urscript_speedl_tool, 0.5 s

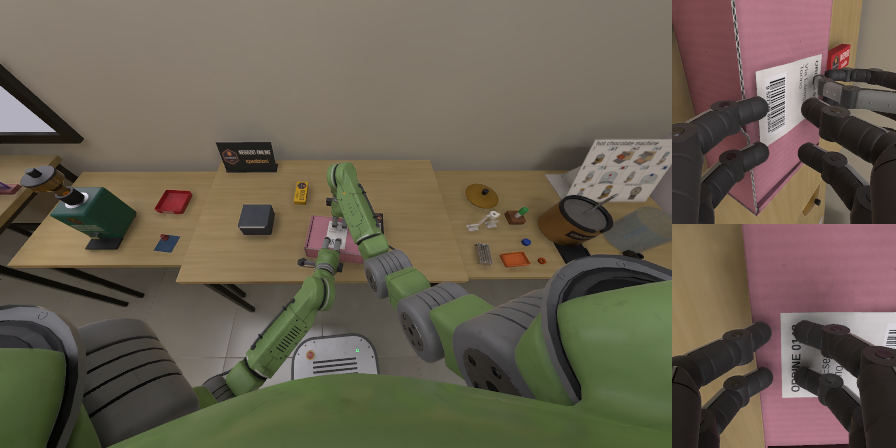R 20 742 473, 0 100 2, -14 2 -99, 14, tips 18 -16 147, 18 15 147, -18 15 146, -18 -16 146. L -10 719 348, 14 59 80, 11 -81 58, 22, tips 18 19 147, 18 -19 146, -18 -19 146, -18 19 147. Base. Camera 1640, 0 85 53, 100 0 0

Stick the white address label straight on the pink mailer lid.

speedl(in_tool([-0.005, 0.002, -0.031, 0.00, 0.00, 0.00]), a=5) # right
rq_move(229) # right
set_thumb([0.000, 0.002, 0.000]) # right
set_index([0.000, 0.002, -0.001]) # right
set_middle([0.000, 0.000, 0.000]) # right
set_ring([0.000, 0.004, 0.000]) # right
speedl(in_tool([0.047, 0.007, -0.023, 0.00, 0.13, -0.09]), a=5) # left
rq_move(211) # left
set_thumb([0.000, 0.000, 0.000]) # left
set_index([0.000, 0.000, 0.000]) # left
set_middle([0.000, 0.000, 0.000]) # left
set_ring([0.000, 0.000, 0.000]) # left
set_base([0.000, 0.000, 0.000])
